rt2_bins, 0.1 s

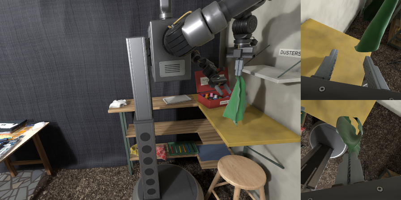R 368 -161 368, 0 0 -100, 62 -79 0, 2. L 412 30 202, 19 -83 -53, -97 -22 0, 50. Base. Camera -72 -891 548, 0 93 -36, 100 -4 -8

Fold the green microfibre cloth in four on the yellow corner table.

0 128 128 128 128 128 128 251 128 128 128 128 128 128 139 128 128 128
